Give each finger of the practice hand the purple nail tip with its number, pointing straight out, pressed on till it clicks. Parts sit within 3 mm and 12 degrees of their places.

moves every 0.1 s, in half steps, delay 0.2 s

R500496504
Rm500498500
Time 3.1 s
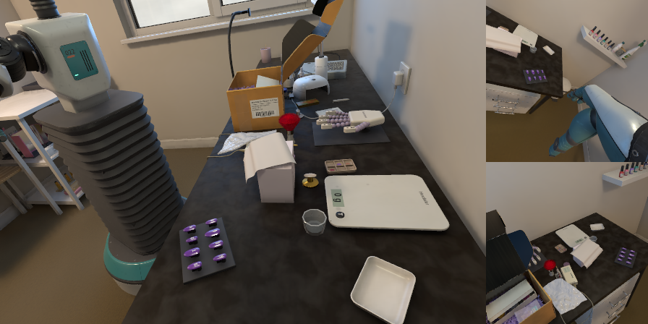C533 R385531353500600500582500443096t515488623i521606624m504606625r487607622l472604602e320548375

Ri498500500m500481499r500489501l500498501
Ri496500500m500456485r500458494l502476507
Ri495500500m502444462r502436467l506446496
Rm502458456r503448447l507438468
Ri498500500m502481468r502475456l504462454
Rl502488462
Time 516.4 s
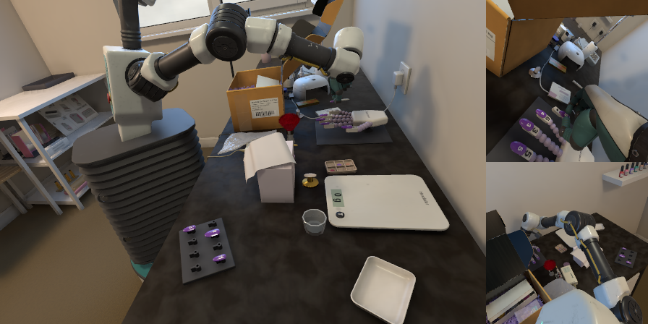C533 R566589462505600500510500599001t518535607i519556608m506544564r490542558l478541552e488517423

R496512515500500504500
R495502507
hold
hold
hold
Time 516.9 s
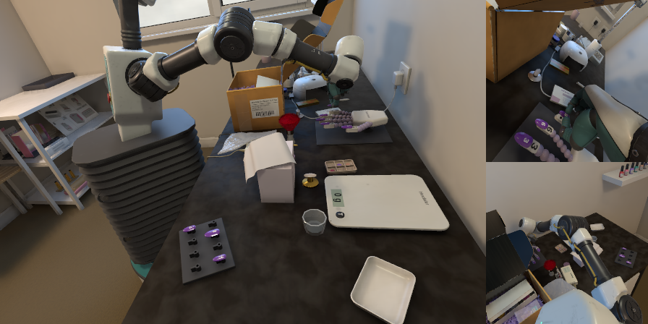C533 R565594467500600501510499599001t518535607i519556608m506544564r490542558l478541552e492520429

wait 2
R496502500500502502500
R496506502498504502500
R496510502498506502500
R496506502
R496504500500504502500
hold
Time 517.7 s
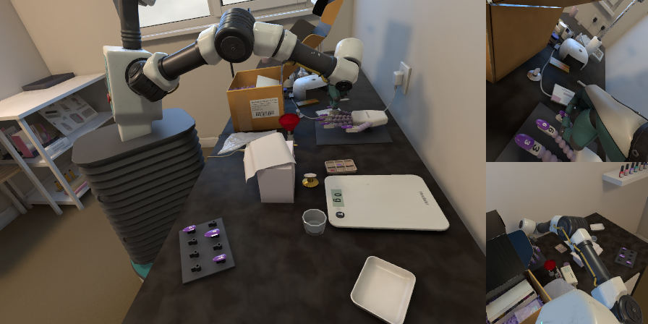C533 R565596467499600500513500599001t518535607i519556608m506544564r490542558l478541552e492521430

Rt500504498i501496498
hold
hold
hold
hold
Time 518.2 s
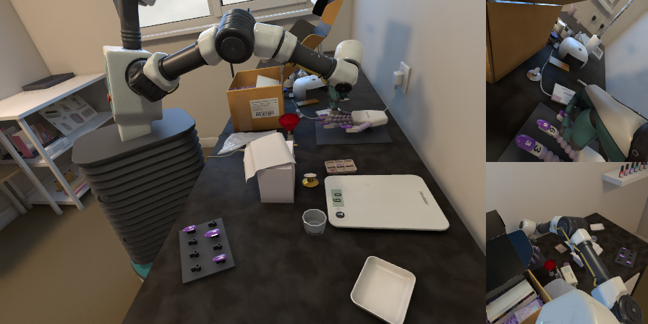C533 R565597467498600500514500599001t518535606i519556608m506544564r490542558l478541552e492521430

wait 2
R496498500
R496500500498502498500
R494502501
R496502500
R496502500
hold
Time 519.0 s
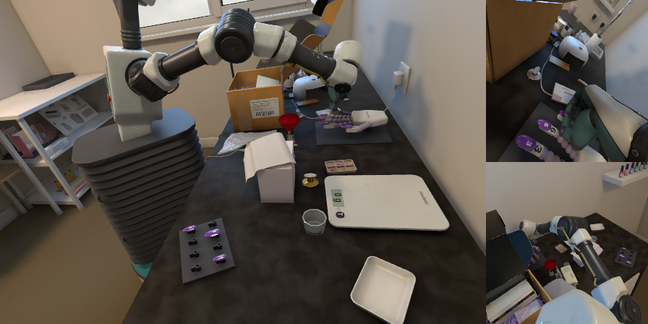C533 R565597467499600499515501599000t518535606i519556608m506544564r490542558l478541552e492521429

hold
R496502500502498500500
R496502500504498500500
R496504500506496499500
R496506500506496499500
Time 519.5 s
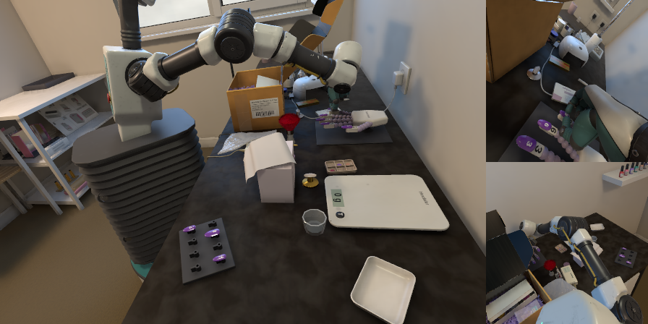C533 R565598467499600500515500599000t517535606i519557608m506544564r490542558l478541552e492521430

hold
hold
hold
R496502498
hold
